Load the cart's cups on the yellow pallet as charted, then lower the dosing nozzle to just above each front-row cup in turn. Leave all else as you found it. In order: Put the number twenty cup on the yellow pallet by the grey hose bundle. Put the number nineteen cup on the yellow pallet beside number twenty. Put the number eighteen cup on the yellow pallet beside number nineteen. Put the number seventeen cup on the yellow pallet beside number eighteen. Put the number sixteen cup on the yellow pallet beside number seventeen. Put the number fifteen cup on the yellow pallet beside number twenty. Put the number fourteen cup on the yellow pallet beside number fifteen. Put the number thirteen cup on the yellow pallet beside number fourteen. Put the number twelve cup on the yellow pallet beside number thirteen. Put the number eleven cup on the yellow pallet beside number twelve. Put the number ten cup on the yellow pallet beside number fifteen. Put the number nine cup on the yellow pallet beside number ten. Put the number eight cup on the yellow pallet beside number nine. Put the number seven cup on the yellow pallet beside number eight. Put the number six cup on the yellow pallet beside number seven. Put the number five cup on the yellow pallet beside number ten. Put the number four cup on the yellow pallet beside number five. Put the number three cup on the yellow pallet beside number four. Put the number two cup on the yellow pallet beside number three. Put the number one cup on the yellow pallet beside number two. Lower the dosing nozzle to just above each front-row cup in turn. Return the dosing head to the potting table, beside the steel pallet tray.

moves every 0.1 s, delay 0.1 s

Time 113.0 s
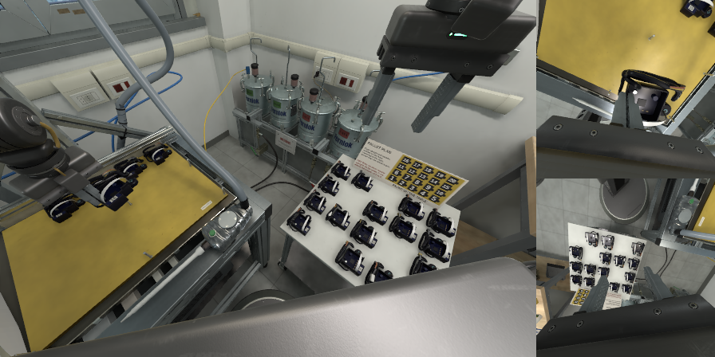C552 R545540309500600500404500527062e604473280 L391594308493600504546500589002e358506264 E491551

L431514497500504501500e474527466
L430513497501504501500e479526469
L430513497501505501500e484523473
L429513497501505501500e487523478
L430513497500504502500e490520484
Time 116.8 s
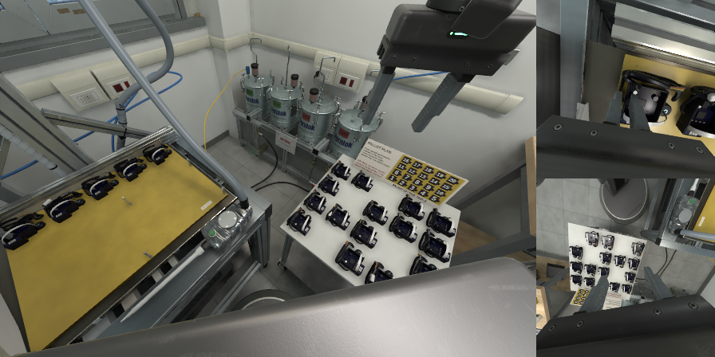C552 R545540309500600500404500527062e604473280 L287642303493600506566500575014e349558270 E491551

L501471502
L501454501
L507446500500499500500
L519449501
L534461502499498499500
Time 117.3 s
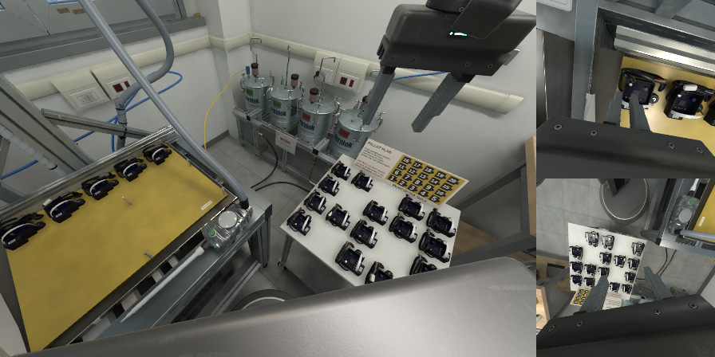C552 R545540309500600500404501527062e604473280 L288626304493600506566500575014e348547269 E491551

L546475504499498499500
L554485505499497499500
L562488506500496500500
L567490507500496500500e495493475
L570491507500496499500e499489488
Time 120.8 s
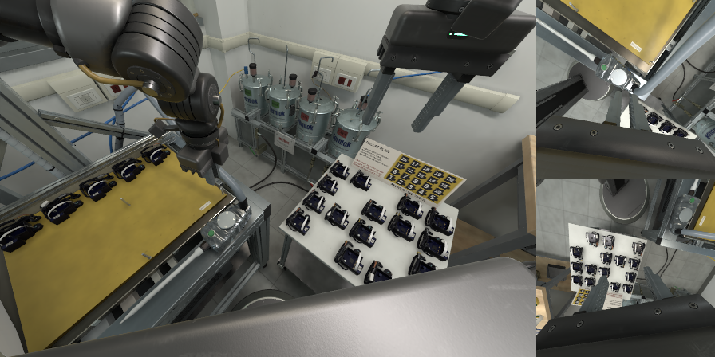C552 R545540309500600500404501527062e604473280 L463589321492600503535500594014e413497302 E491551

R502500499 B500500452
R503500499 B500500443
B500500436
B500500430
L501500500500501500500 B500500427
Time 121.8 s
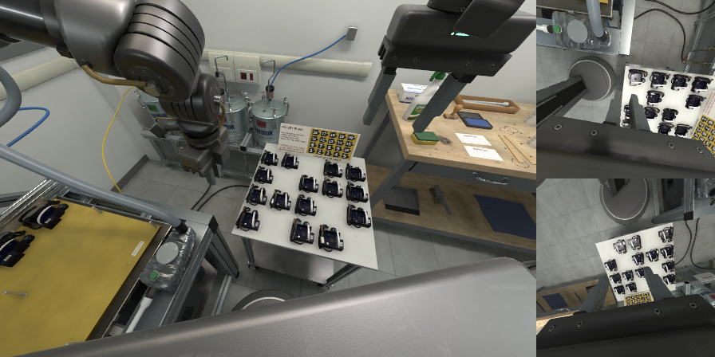C552 R545540309500600500404500527062e604473280 L463589321492600503536500593014e413497302 E491551

B500500445
B500500455
B500500466
L498500500 B500500478
B500500490
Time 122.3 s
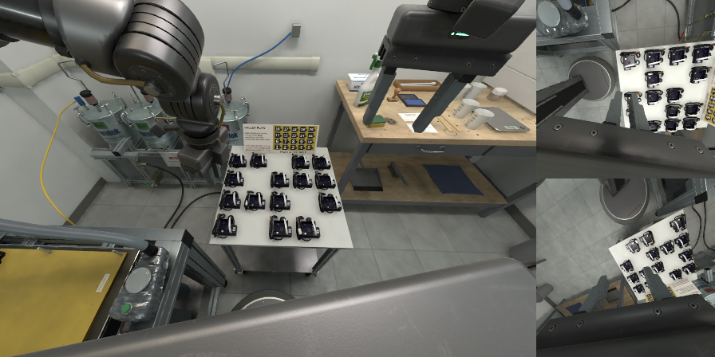C552 R545540309500600500404500527062e604473280 L463589321492600503536500593014e413497302 E490551

R498500501 L497500499500499500500
hold
R499500500
L501500500
hold
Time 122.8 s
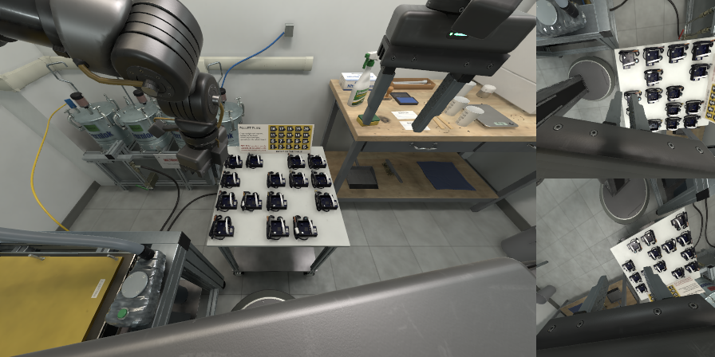C552 R545540309500600500404500528062e604473280 L463589321492600503535500594014e413497302 E491551

hold
hold
hold
L499511505500498500500
L498524512500496500500
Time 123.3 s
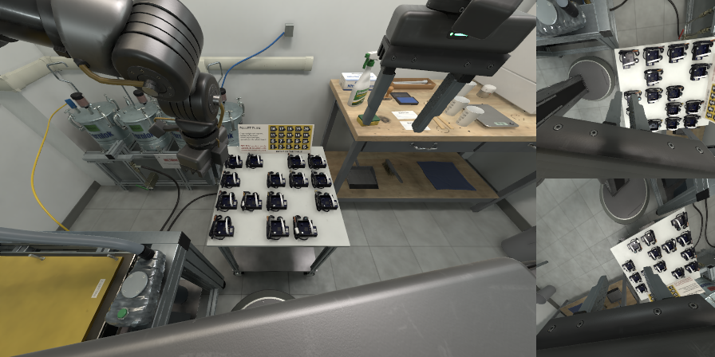C552 R545540309500600500404500527062e604473280 L463589321492600503535500594014e413497302 E491551

L497541520500493500500
L495553527500491500500
L495562530500490500500e508546524
L494565532501489500500e510548522
L495566532501489500500e509550519
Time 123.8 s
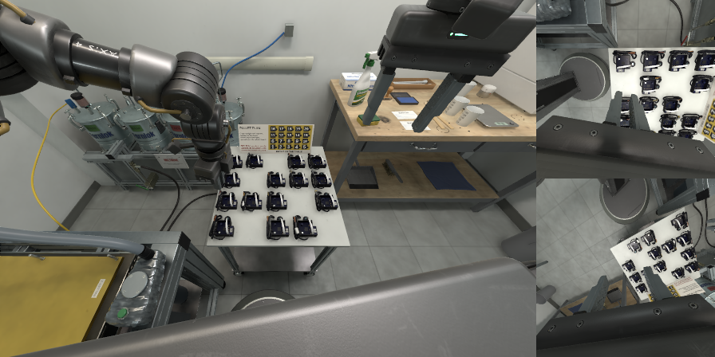C552 R545540309500600500404500527062e604473280 L461609331492600501523501597014e415513311 E490551

L495567531501488500500e512554517
L495568529501489500500e513556514
L495567527501491500500e513553510
L496566523501494500500e514552508
L497561519501496500500e517549504
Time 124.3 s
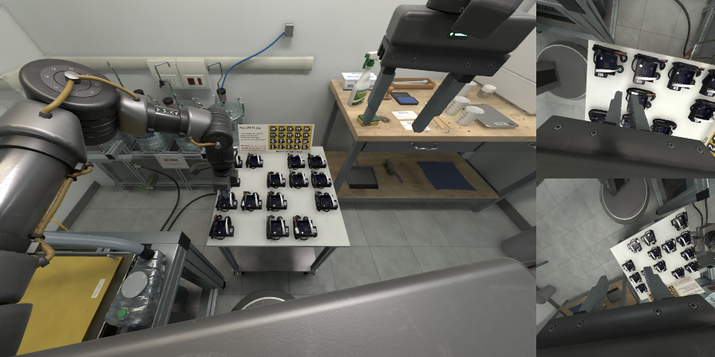C552 R545540309500600500404500527062e604473280 L459643346491600499505501600014e422540319 E491551

L498548513
L499533509501499500500
L500516505
L500506502
hold
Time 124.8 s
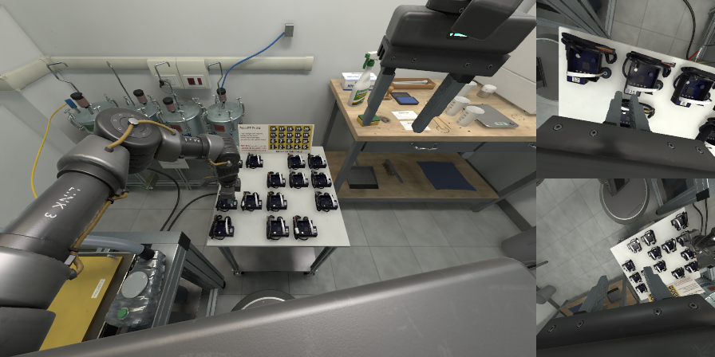C552 R545540309500600500404500527062e604473280 L458665352491600499501501600014e428557320 E491551

hold
hold
L491502500
L481506499e480508497
L478513499e481514497
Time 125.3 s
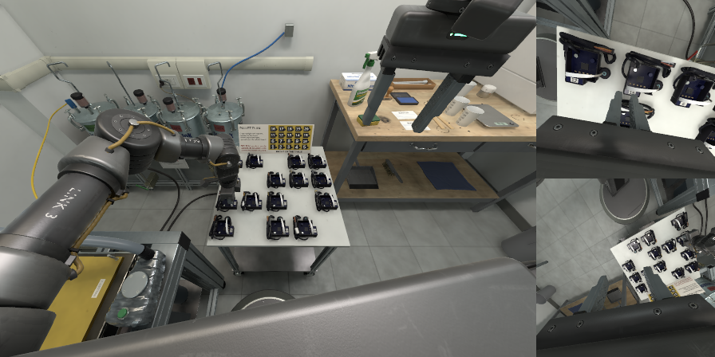C552 R545540309500600500404500527062e604473280 L457665352491600500501500600014e427558320 E491551

L483520499501501500500
L491524500
L497525500e501522496
L501523500e504524496
L501520500500500500486e504522496
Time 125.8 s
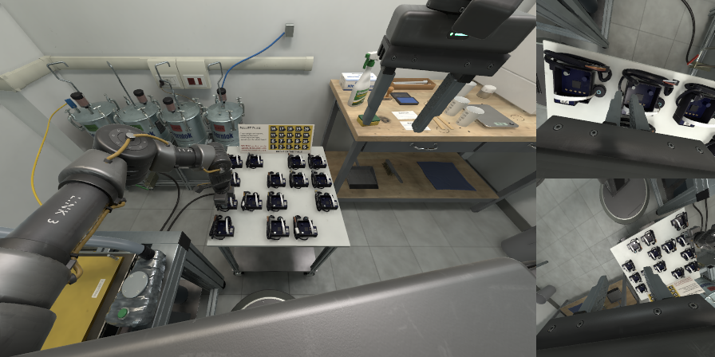C552 R545540309500600500404500528062e604473280 L450675352491600501502499600014e423566318 E491551

L500512500
hold
hold
hold
hold
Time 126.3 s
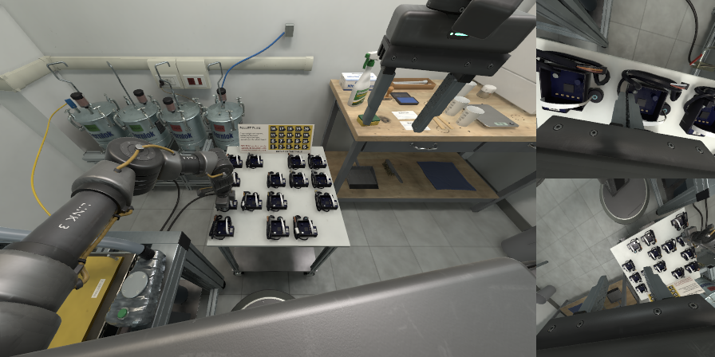C552 R545540309500600500404500527062e604473280 L450680352491600501502500600002e424572317 E491551

L500489500
L500475500
L500458500
L499446500
L500437500e486453503
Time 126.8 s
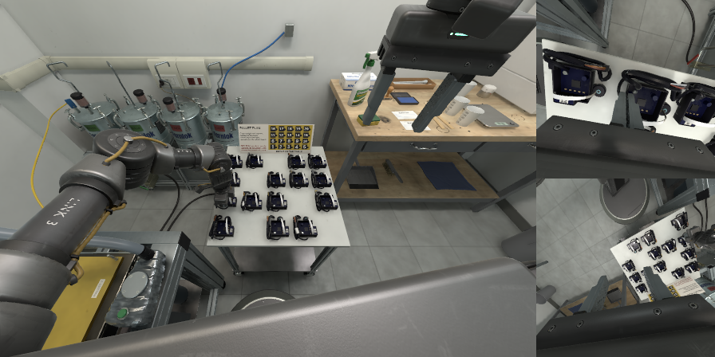C552 R545540309500600500404500527062e604473280 L450671352491600501502499600002e420565318 E491551

L500432500e488448501
L501431497
L502431494
L505433487499502500500e493450493
L509436479499506500500e496442489
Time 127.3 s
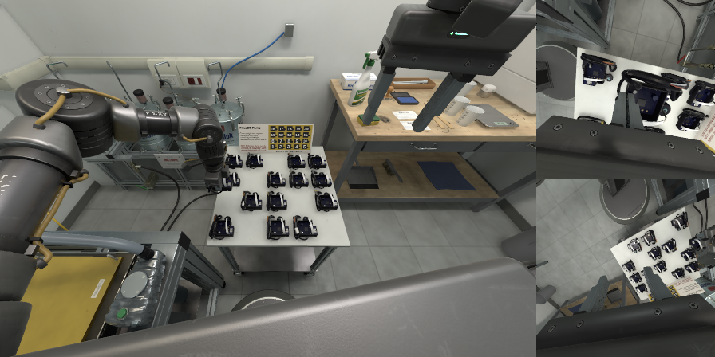C552 R545540309500600500404500527062e604473280 L451638351491600501502499600002e413541318 E490551

L513440470499509500500e497445487
L516443463499510500500e499446484
L517445459499511500500e502447481
L517447458499511500500e503450479
L516451460499510500500e502458479
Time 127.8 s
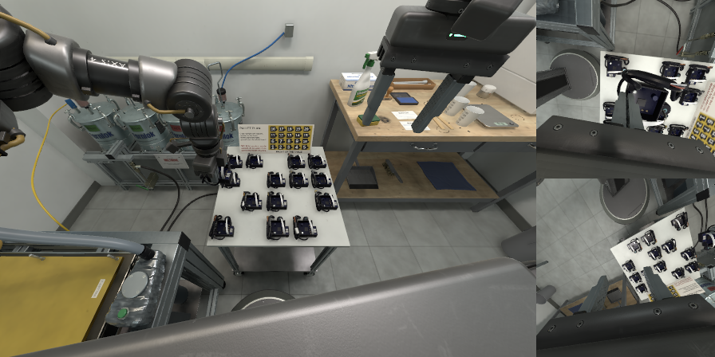C552 R545541309500600500404500527062e604473281 L457609337491600503516499599002e412514311 E491551

L514456464499509500500e502465481
L511466473499507500500
L507477481499505500500
L504488490
hold
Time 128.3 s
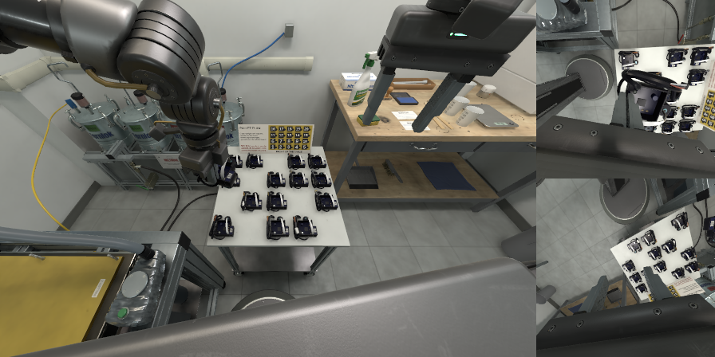C552 R545540309500600500404500527062e604473281 L463589321492600503530499596002e413498303 E491551

hold
hold
hold
B500500503
B500500512
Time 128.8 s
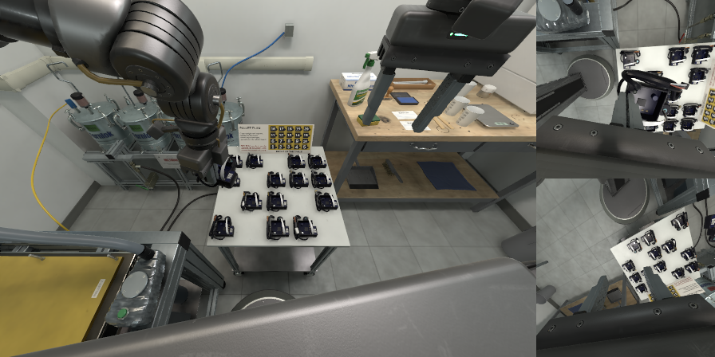C552 R545540309500600500404500527062e604473280 L463588320492600503530500595002e413497302 E491551

B500500526
L498500500 B500500539
R497500500 B500500550
R497500500 B500500559
B500500566
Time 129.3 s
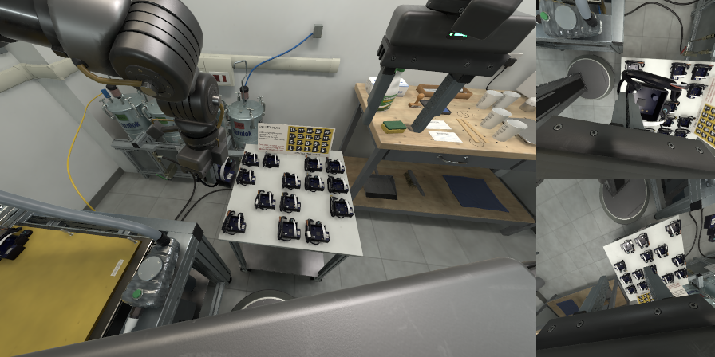C552 R545540309500600500404500527062e605473278 L463588320492600503530500595002e414497304 E490551

B500500571
B500500574
L499499499 B500500574
R499499500 B500500571
B500500565
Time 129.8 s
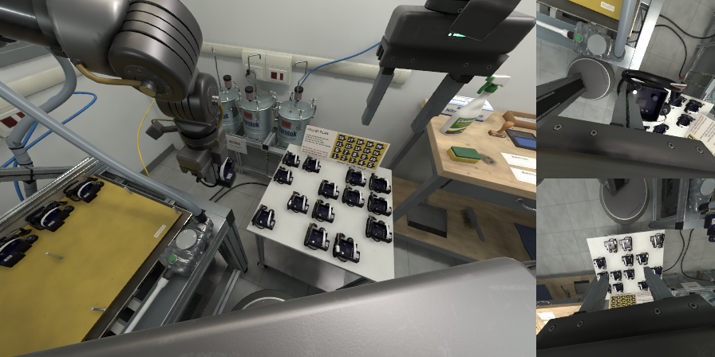C552 R545540309500600500404500527062e606473278 L463588320492600503530500595002e415497304 E491551

B500500559
B500500549
R502500499 L502500500 B500500537
B500500524
B500500511
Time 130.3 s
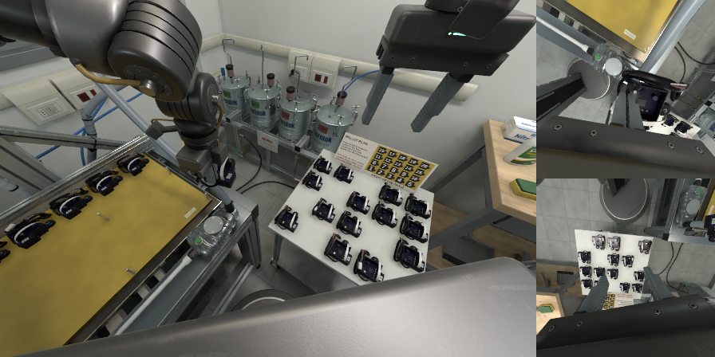C552 R545540309501600500404501528062e605473280 L463588320492600503530500595002e413497303 E491551

R502500499 L502499500
hold
hold
hold
R499500500
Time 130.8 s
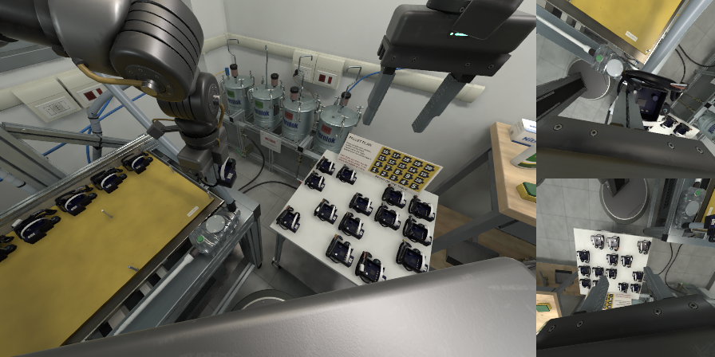C552 R545540309500600500404500527062e604473281 L463588320492600503530500595002e412497302 E490551

hold
L500500500
hold
hold
hold
L492498491500501500500
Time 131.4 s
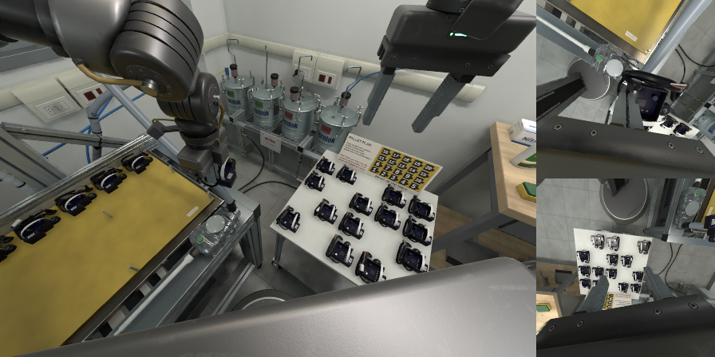C552 R545540309500600500404500527062e604473281 L463588320492600503530500595002e413497302 E491551

L482496481500502500500
L468494470500504500500
L456494464500505500500
L444498467500505500500e445498471
L436504477499505500500e443499465
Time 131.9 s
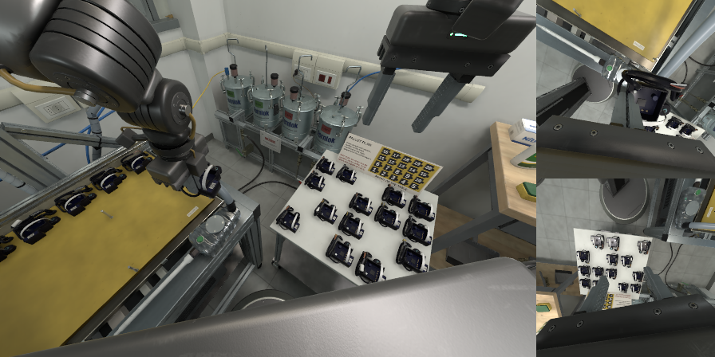C552 R545540309500600500404500527062e604473280 L452586310492600504535499594002e400495296 E490551

L433511493499506500500e445506465
L433517507500507501500e447517470
L435521518500506501500e453527477
L436523524500505501500e458531481
L436523527500505501500e464531482
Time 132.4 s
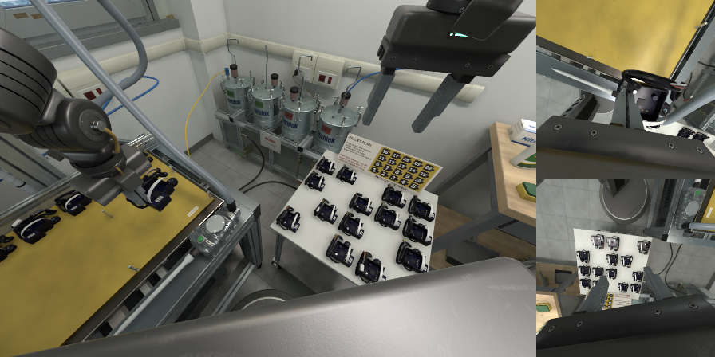C552 R545540309500600500404500527062e604473281 L420592308493600504544500590002e372501281 E491551

L436524527501504501500e470529483
L437524526501504501500e475526485
L437523526501504501500e480524488
L437523527501505501500e485522491
L436524528501505501500e489522496
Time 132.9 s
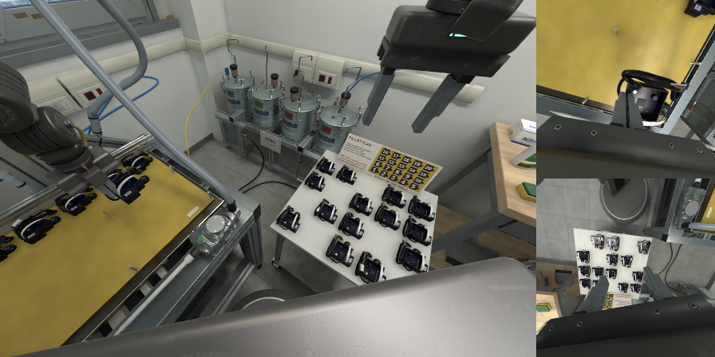C552 R545541309500600500404500527062e604473281 L388604321493600504551500586002e357516273 E491551

L437524528501505501500e492523501
L441525528501504501500
L457531530501503501500
L475538534
L499544539e518537538
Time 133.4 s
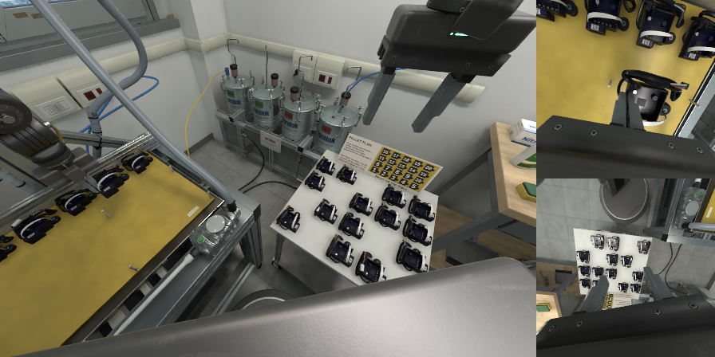C552 R545540309500600500404500527062e604473281 L360617335494600505557500582002e355527275 E491551

L517545544501501501500e526538543
L529536548e535532546
L533523549e545523547
L531514541
L523511529
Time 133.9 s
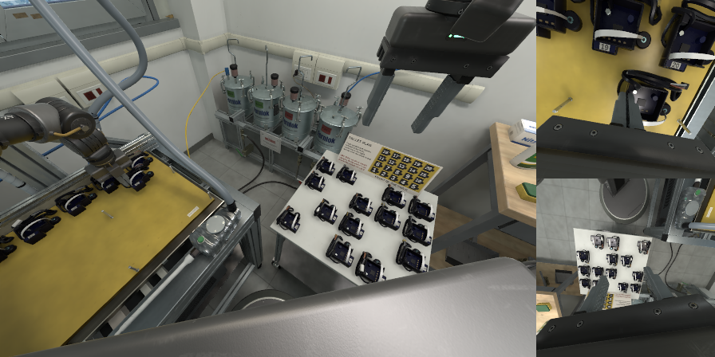C552 R545541309500600500404501527062e604473280 L367636356493600505558500581002e370543296 E491551

L512511515
L504513506
L500510501500500500500
hold
hold
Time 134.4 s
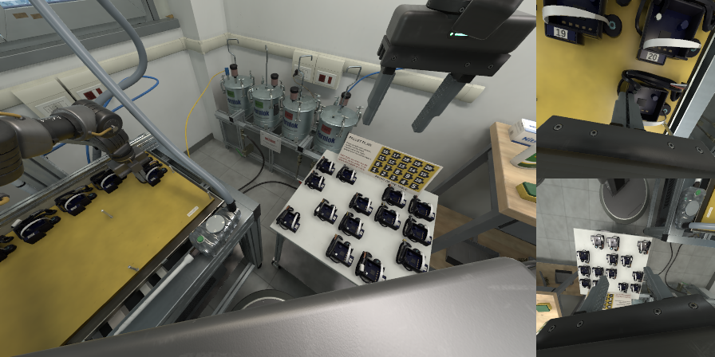C552 R545540309500600500404500527062e604473281 L372642364493600505558500581002e378548304 E491551

hold
hold
L500500500
hold
hold
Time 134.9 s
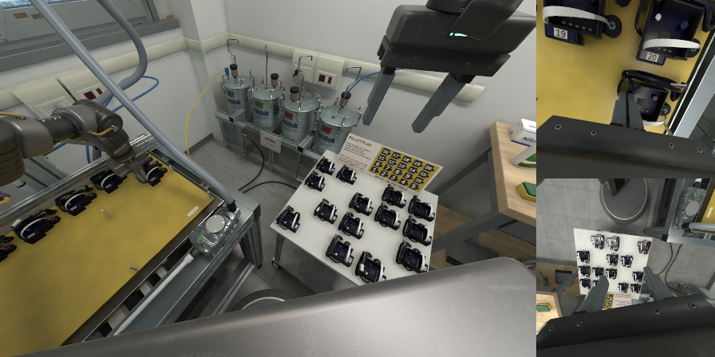C552 R545540309500600500404500527062e604473281 L372641364493600505558500581002e378548304 E491551

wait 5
L500500500500500500515
L500500500500500500512
hold
hold
L500498500
L501491500
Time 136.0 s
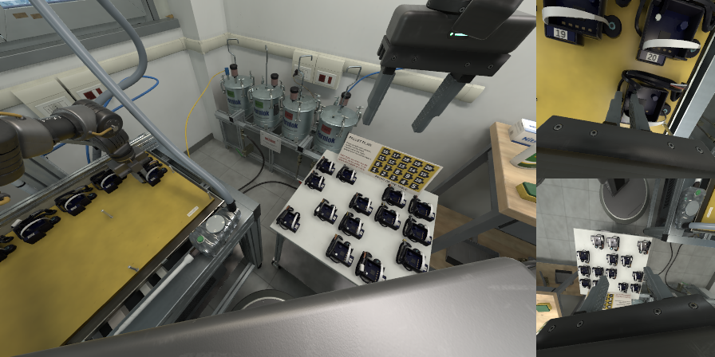C552 R545540309500600500404500527062e604473280 L372642364493600505558500581014e378548304 E491551

L500484498
L494483489
L485486477
L474484463
L468478454
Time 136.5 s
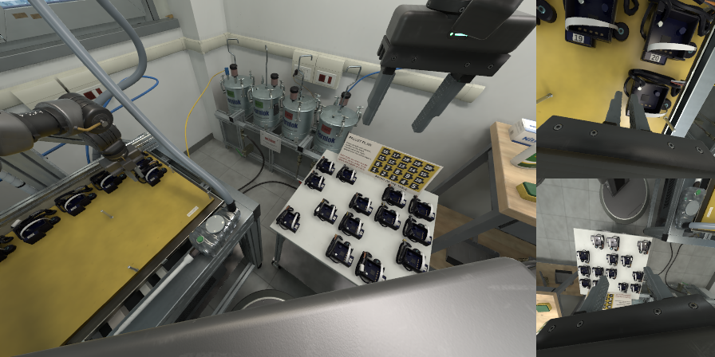C552 R545540309500600500404500527062e604473280 L370635360492600505559500581014e373543299 E490551

L469467450
L479460454
L498461462500497500500
L520467471499494500500e489479476
L543473480499490500500e502475493
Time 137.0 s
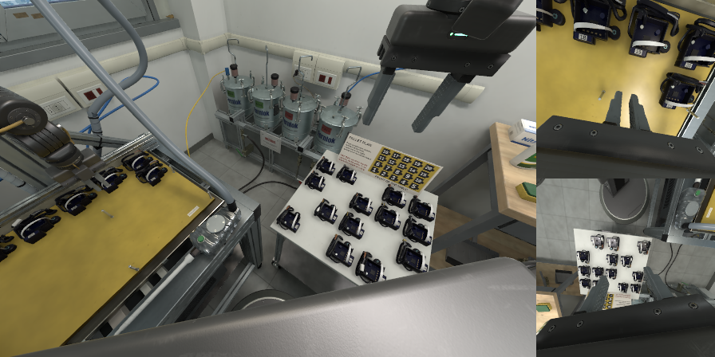C552 R545540309500600500404500527062e604473281 L359620338493600506557499582014e355532277 E491551

L559477484499488499500e511474505
L567479485499486499500e519471513
L569479485499486500500e524471518
L570478485499486500500e528473522
L570479486499486499500e534470524
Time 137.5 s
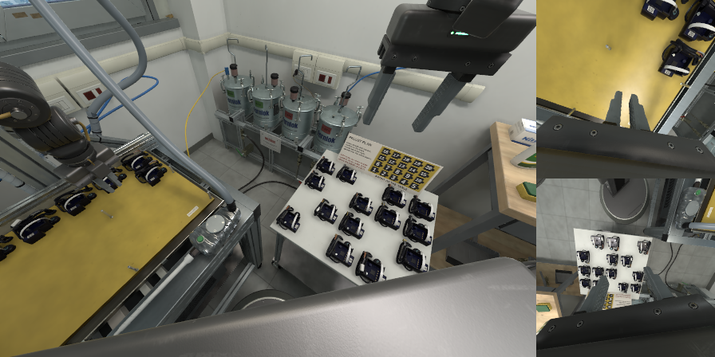C552 R545540309500600500404501527062e604473280 L386608329492600504539499592014e360519278 E491551

L571481488499486499500e540470526
L571482490499486499500e544474528
L572483492499486499500e548479529
L573483494499487499500
L573484495499487499500
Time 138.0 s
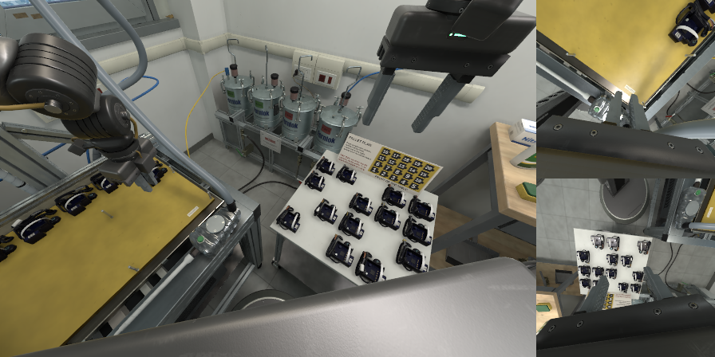C552 R545541309500600500404500527062e604473281 L421598323491600502516499599014e379506291 E491551

L572484496499486500500
L569485496499487500500
L563487496499489499500e552490514
L548490497500491499500e540492508
L532493498500494499500e527495504
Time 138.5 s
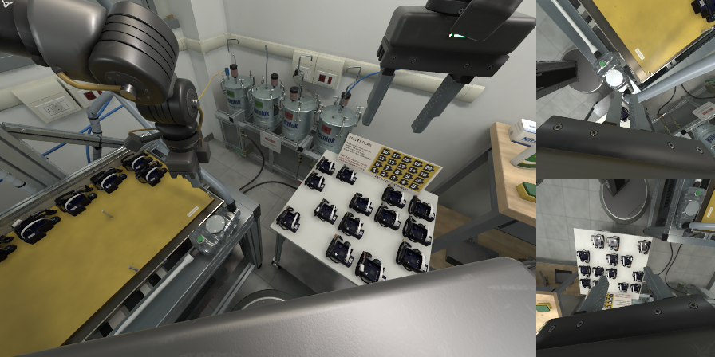C552 R545541309500600500404500527062e604473281 L455591320491600499494500600014e406499301 E491551

L515497499500497499500
hold
hold
hold
hold
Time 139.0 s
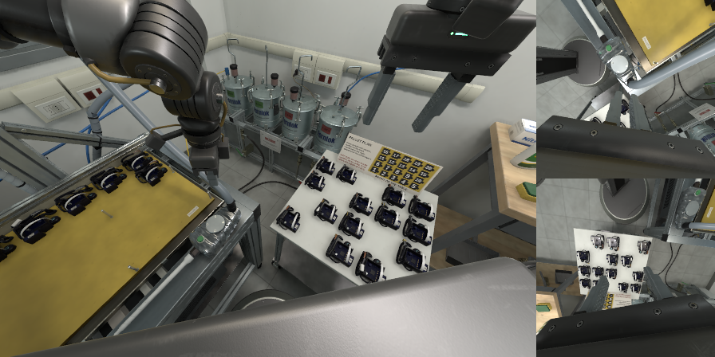C552 R545540309500600500404500528062e604473280 L464589320491600499488500599014e414498303 E491551

B500500498
B500500493
B500500485
B500500478
B500500471
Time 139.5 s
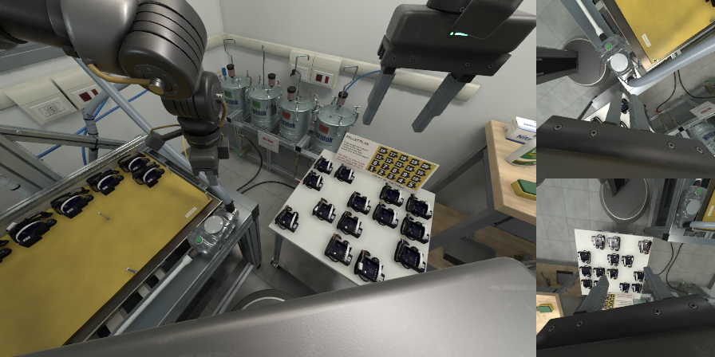C552 R545540309500600500404501527062e604473280 L464589320492600499488500599014e414498303 E491551

B500500465
R501500499 B500500458
R501500499 L501500500 B500500451
B500500446
B500500441
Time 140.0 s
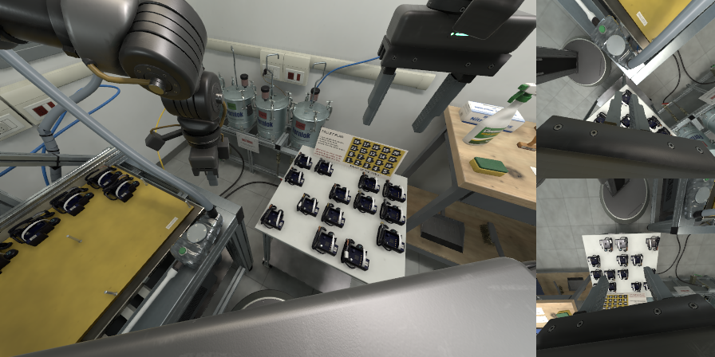C552 R545540309500600500404501527062e604473280 L464589320492600499488500599014e414498303 E491551

B500500436
B500500431
B500500428
B500500425
B500500422
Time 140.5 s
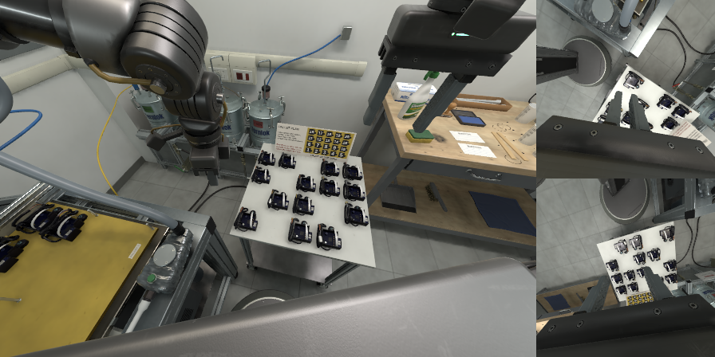C552 R546540309500600500404500527062e604473280 L464589320492600499488500599014e414498303 E491551

B500500420
B500500418
R501500499 B500500417
B500500417
B500500417
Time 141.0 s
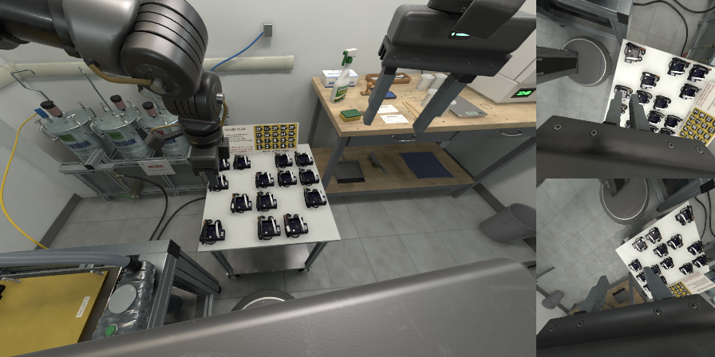C552 R546540309500600500404500527062e604473280 L464589320492600499488500599014e414498303 E491551

B500500418
B500500420
B500500421
B500500424
B500500429
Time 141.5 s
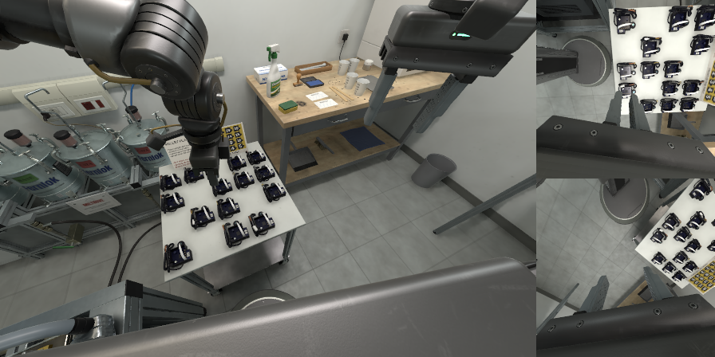C552 R546540309500600500404500527062e605473280 L464589320492600499488500599014e414498303 E491551

B500500434
R499499500 B500500438
B500500442
B500500448
R499500500 B500500453
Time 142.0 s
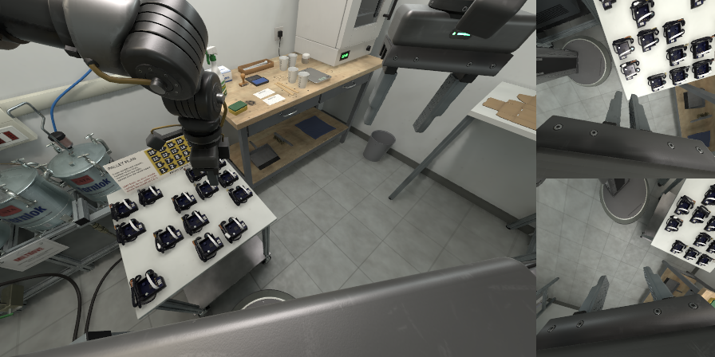C552 R546540309500600500404500527062e604473280 L464589320492600499488500599014e414498303 E490551

B500500460
B500500466
B500500473
B500500480
L499500499 B500500488
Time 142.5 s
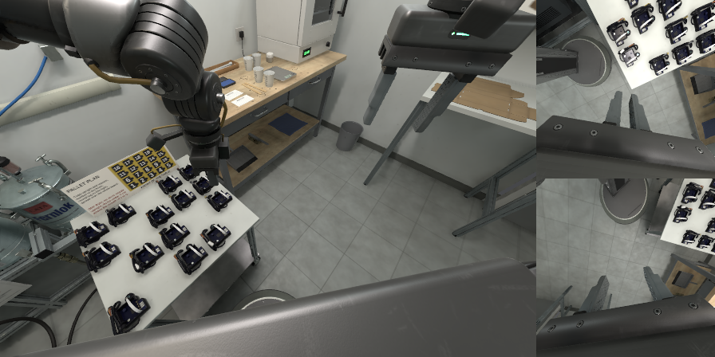C552 R546540309500600500404500527062e604473280 L464589320491600499488500599014e414498303 E490551

R498500500 L498500499 B500500495
hold
hold
hold
hold
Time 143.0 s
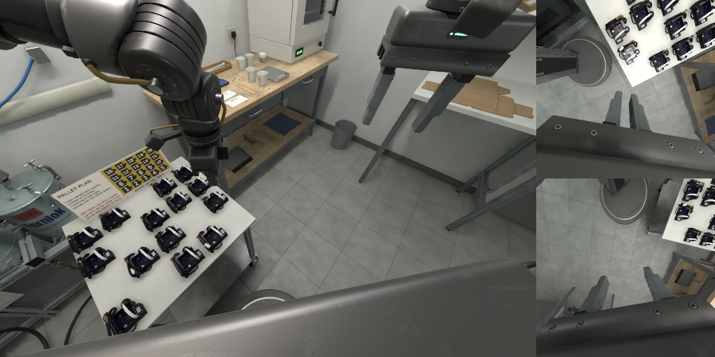C552 R545540309500600500404500527062e604473281 L463589320492600499488500599014e414498303 E491551

L493508505500497500500
L483517512500494500500
L470529521500490500500
L461538527500487500500
L455545531500485500500
